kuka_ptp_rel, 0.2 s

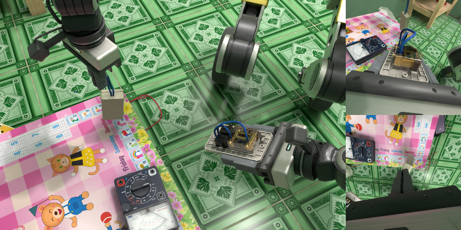R joints 44 58 -41 96 68 -100 51, 444 -358 496, 0 0 -100, -42 -91 0, 3. L joints 57 20 -82 65 133 -51 89, 461 -63 445, -16 -89 -43, -98 18 -1, 70. Torso joints 22. Camera 802 -75 1022, -52 -18 -83, -34 94 0

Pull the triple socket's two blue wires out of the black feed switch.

R: PTP_REL {A1 -2.91, A2 2.14, A3 0.06, A4 2.35, A5 0.32, A6 2.37, A7 -1.58}
R: GRIP(0.0)
L: GRIP(59.3)
